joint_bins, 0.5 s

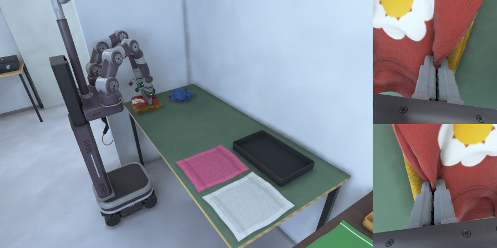R joints -31 32 36 93 44 17 -11, 373 53 845, -1 23 -97, 1 97 23, 8. L joints 6 30 32 108 53 17 -59, 375 172 848, 1 -24 -97, 0 97 -24, 7. Torso joints 724. Base. Camera -139 -1557 1629, 39 76 -52, 87 -49 -7

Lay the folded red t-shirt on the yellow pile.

129 132 129 124 129 128 126 14 128 132 129 123 129 128 127 0 127 128 128 128
